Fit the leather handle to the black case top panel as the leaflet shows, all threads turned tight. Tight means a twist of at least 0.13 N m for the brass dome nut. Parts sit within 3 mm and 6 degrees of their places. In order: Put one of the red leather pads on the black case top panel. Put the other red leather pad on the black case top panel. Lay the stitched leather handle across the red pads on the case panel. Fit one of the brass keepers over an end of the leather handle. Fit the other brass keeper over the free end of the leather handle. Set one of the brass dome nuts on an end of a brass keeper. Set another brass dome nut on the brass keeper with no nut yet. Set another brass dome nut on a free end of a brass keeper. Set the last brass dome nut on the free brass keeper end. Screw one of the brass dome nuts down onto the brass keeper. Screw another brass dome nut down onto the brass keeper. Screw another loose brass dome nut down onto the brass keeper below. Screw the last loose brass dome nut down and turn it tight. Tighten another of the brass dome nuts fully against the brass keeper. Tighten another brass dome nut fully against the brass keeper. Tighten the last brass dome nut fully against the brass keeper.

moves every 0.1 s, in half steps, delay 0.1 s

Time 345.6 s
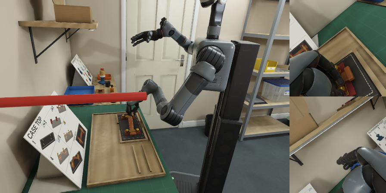C522 R495528545450540423417506556096t517487622i529606623m506607625r482607621e597544626 L486641517500600500597500524008t517466624i525442625m506441625r487460566e536597435

L499508499500588497500t501490497i500503499m500505498r500500498e471458413
L500508497500602497500t500491498i500502499m500503499r500500497e468444408
L500508497500606497500i500501499e463432416
L498508496500606497500r500500497e455422434
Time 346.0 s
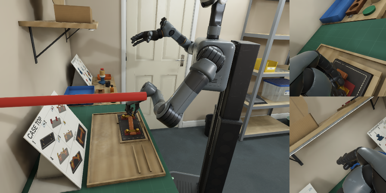C522 R495528545450540423417506556096t517487622i529606623m506607625r482607621e597544626 L487641517500600499591500458007t517466624i524442625m506442625r487460564e528586417

L498510496500606497500r500499498e443410455
L496508496501600496500
L496508496501588496500
L496508496500578497500
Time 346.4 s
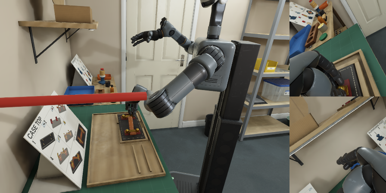C522 R495528545450540423417506556096t517487622i529606623m506607625r482607621e597544626 L487641517500600499535499406007t517465624i525442624m506442625r487459562e515565412

L493508496500572497500
L493508496500568497500
L493508496500566500500
L493508499499570499500t498494498i500504499m500504498
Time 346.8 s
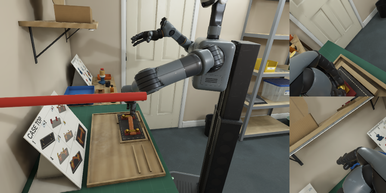C522 R496528545450540423417506556096t517487622i529606623m506607625r482607621e597544626 L486641517500600499482499402007t518465624i525441624m506442625r487459562e505551421

L494508500500580497500
L494506500500594497500
L496506502500604497500
L496506502499608499500e491514606
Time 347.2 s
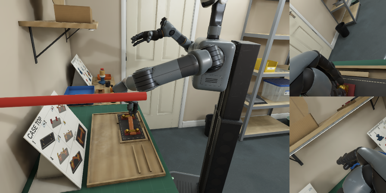C522 R495528545450540423417506556096t517487622i529606623m506607625r482607621e597544626 L486641517500600500427500432007t517464624i525441624m506441625r487459562e503557435

L496506502500608500500
L497504503499606499500
L499504501499594499500e508498592
L499504499499574499500
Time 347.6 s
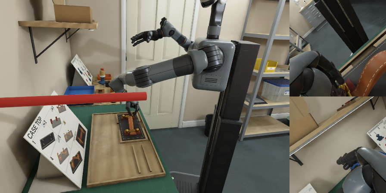C522 R495528545450540423417506556096t517487622i529606623m506607625r482607621e597544626 L486641518500600500400500505007t517464623i525440625m506443624r487459562e503557456

L497504497499548501500
L497504497499520501500i500507498m500501499
L497504494
hold
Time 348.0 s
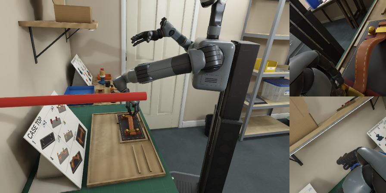C522 R496528546450540423417506556096t517487622i529606623m506607625r482607621e597544626 L486641518500600500406500533006t516464623i525439625m506443624r487459562e504557461

Li500506498m500501500
L496498496500498500500t500498499i500503499
L496492496500494500500t501500500i500499500m500501500
L496492496499478501500t500501500m500499499
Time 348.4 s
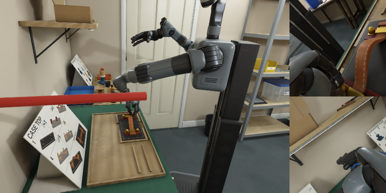C522 R495528546450540423417506556096t517487622i529606623m506607625r482607621e597544626 L486641518500600500405500532007t515464623i525439625m506443624r487459562e504557460

L497496497499456501500t500503500i500498500m500498499
L498500496500430500500t500503500i500498500e491498445
L500502497500408500500t500503500i500499500m500498500
L500500497501396501500t501502500m500498501r500501502
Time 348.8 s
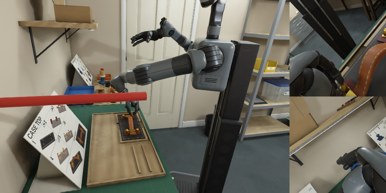C522 R495528545451540423417506556096t517487622i529606623m506607625r482607621e597544626 L486640517500600499400500491011t516466623i525437625m506441624r487459562e502557448

L501500499501392501500r500501503e503492391
L503500497501392501500
L501500499501392501500
L501500499501404501500i500501500e511468429
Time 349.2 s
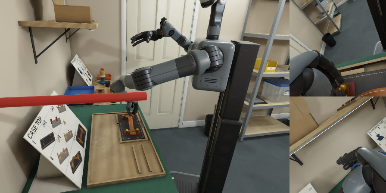C522 R495528545451540423417506556096t517487622i529606623m506607625r482607621e596544626 L486640517499600499438498421013t516468623i525437625m506439624r487460565e504554426

L501500499501420501500
L501500499501430501500e515498457
L501500501503436500500e529536454
L504502501501436501500
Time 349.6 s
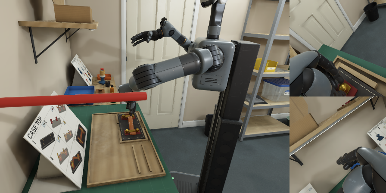C522 R495528546451540423417506556096t517487622i529606623m506607625r482607621e597544626 L486640517500600498493498400013t517468623i525438625m506439624r487460565e507553416

L504500501501428501500
L504500501502422504500r500500501
L503500503502410504500
L500498503500400503500m500499500r500500501
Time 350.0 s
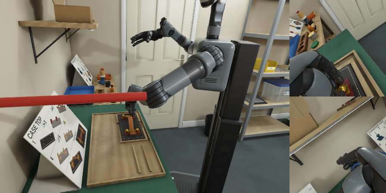C522 R495528545451540423417506556096t517487622i529606623m506607625r482607621e597544626 L486640517501600499547499412013t517468623i525438625m506439624r487460565e520572411

L499498501500412503500r500500501
L499498501499432504500
L499500501499460504500
hold
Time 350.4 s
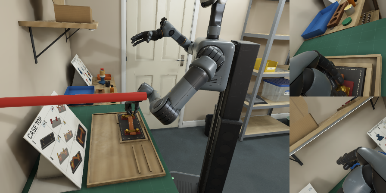C522 R495528545451540423417506556096t517487622i529606623m506607625r482607621e597544626 L486640517501600500588499453013t517468623i525438625m506438624r487460566e528585417

hold
L501500499500500500500
Lt500499501i500503500m500502500
L500504500500504500500t500496501i499506500m500505500
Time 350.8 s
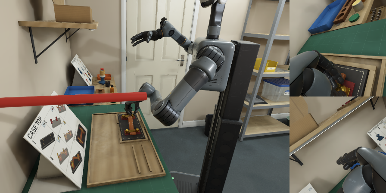C522 R495528545451540423417506556096t517487622i529606623m506607625r482607621e597544626 L486640517500600500590500456013t517468623i525438625m506438624r487460566e528586417

L500510500500512500500t500496500e491490495
L500510500500528500500t500494500i500502500m500505500e484476485
L500508497499550499500t501499499i500500499m500505500
L500508497499576499500t501493498i500505499m500502499
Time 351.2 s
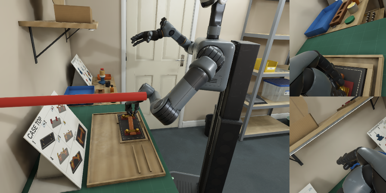C522 R495528545450540423417506556096t517487622i529606623m506607625r482607621e597544626 L486641517499600500581500442008t516466625i524442625m506443625r487460566e525580414

L500510497500594497500t500491497i499507498m500502498r500500498
L500508497500592497500r500500497
L498506496500580497500
L497506494500572497500i500505498r500499498
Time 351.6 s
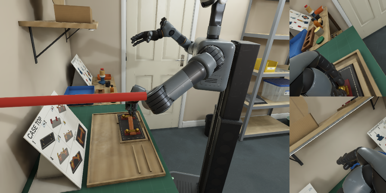C522 R495528545450540423417506556096t517487622i529606623m506607625r482607621e597544626 L487641517499600500529500404007t518466624i524442625m506442624r487460564e512561413

L494508495500564497500
L494508495499560499500
L496506496499562499500
L497506497499566499500t497493498i499509498r500500499
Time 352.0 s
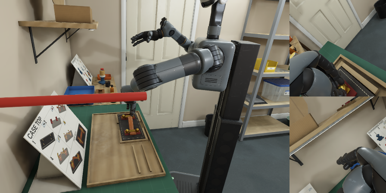C522 R496528545450540423417506556096t517487622i529606623m506607625r482607621e597544626 L486641517499600500481500402007t518465624i525440625m506443624r487459563e504549422

L499506499500566497500
L501506499500562497500
L501506499499542499500
L500506497499518499500
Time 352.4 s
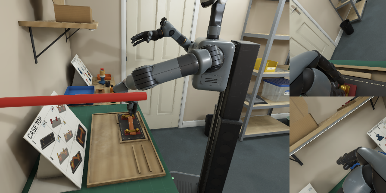C522 R495528545450540423417506556096t517487622i529606624m506607625r482607621e597544626 L486641518500600501440500420006t516465624i525440626m506444624r487459562e503554429

L500506497
hold
L499500499500500500500
hold
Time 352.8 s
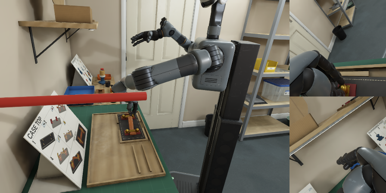C522 R495528545450540423417506556096t517487622i529606623m506607625r482607621e597544626 L486641518500600500437500423006t515465623i525441626m506445623r487459562e503554430

Lt502494499
Lt502495499
hold
L500500500
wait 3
